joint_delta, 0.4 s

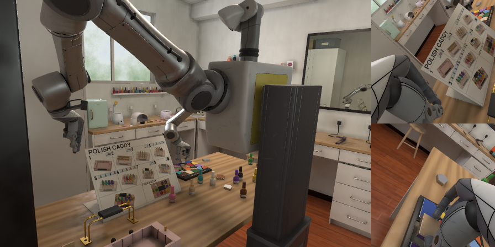R joints 79 30 -122 50 -91 73 -41, 667 -313 46, 0 -3 -100, -12 -99 3, 19, tips 16 26 122, 17 74 124, 7 48 68, -12 47 60. L joints 32 125 -53 134 132 -22 -40, 406 453 330, 2 -2 -100, -75 66 -3, 0, tips 17 -41 133, 19 -54 135, 7 -47 74, -11 -44 65. Torso joints 849. Base. Camera -406 760 579, 69 -70 -19, -71 -71 3

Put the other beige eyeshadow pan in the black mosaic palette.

R486489500482496490503485t501514496i502486495m500500500r500499500 L500500500500500500500500t501496499i500497500m500500500r500500500 B500500500
